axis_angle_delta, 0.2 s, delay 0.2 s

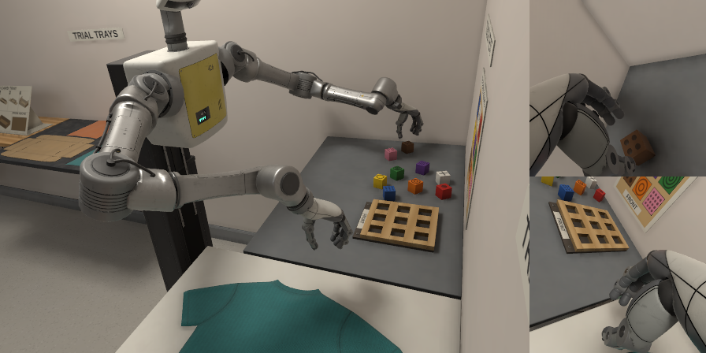R 584 -266 912, -2 0 -100, 76 64 -2, 38, tips 14 24 134, 25 78 136, 7 78 136, -11 79 131. L 689 572 864, 1 1 -100, -74 -67 -2, 54, tips 13 -16 134, 25 -86 135, 7 -86 135, -12 -86 131. Base. Camera 831 -1017 1528, -41 78 -47, 91 41 -11

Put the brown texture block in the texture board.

right position: 0.0 0.0 0.0; rotation: 0.89 -0.44 0.10 0.1; thumb: 0.0 0.0 0.0; index: -0.1 0.0 0.0; middle: 0.0 0.1 0.0; ring: 0.0 0.0 0.0
left position: 0.1 0.3 -1.1; rotation: 0.64 -0.67 0.38 0.6; gripper: 5.4; thumb: 0.0 0.0 0.0; index: 0.0 0.0 0.0; ring: 0.0 0.0 0.0
base: 0.0 0.0 0.0
